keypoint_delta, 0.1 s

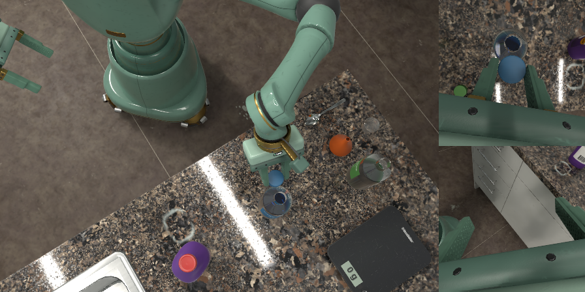R -404 910 403, 75 60 -26, 2 -42 -91, 110. L 123 904 155, 14 89 -43, -94 -1 -33, 35. Camera 1125, 0 97 24, 100 0 0

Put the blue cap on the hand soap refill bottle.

R500500500 L502498500511499504493499498
